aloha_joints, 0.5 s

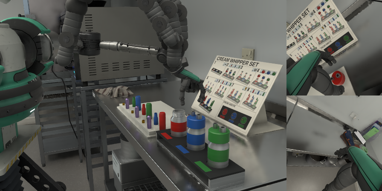R joints 120 95 -73 121 -91 101 -146, 339 -403 398, -1 0 -100, 98 -19 -1, 96, tips 15 -12 123, 21 106 124, 4 106 125, -13 107 122, -28 104 102. L joints 92 60 -96 90 58 -61 60, 593 345 131, 0 -1 -100, -94 -34 0, 67, tips 15 -6 124, 24 -87 125, 6 -88 125, -10 -40 66, -21 -40 59. Torso joints 345. Base. Camera 351 -692 426, 5 97 -25, 100 -6 -3
[1.601, 1.052, -1.679, 1.569, 1.020, -1.064, 1.040, 0.69, 0.015, -0.006, 0.124, 0.024, -0.087, 0.125, 0.006, -0.088, 0.125, -0.010, -0.040, 0.066, -0.021, -0.040, 0.059, 2.099, 1.665, -1.266, 2.114, -1.580, 1.757, -2.550, 1.00, 0.015, -0.012, 0.123, 0.021, 0.106, 0.124, 0.004, 0.106, 0.125, -0.013, 0.107, 0.122, -0.028, 0.104, 0.102, 0.345, 0.000, 0.000, 0.000]

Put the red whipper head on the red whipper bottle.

[1.529, 0.927, -1.714, 1.367, 0.904, -1.243, 1.493, 0.69, 0.015, -0.007, 0.124, 0.023, -0.088, 0.125, 0.006, -0.088, 0.125, -0.010, -0.040, 0.066, -0.021, -0.040, 0.059, 2.098, 1.668, -1.267, 2.116, -1.580, 1.755, -2.550, 1.00, 0.015, -0.012, 0.123, 0.021, 0.106, 0.124, 0.004, 0.106, 0.125, -0.013, 0.107, 0.122, -0.028, 0.104, 0.102, 0.346, 0.000, 0.000, 0.000]
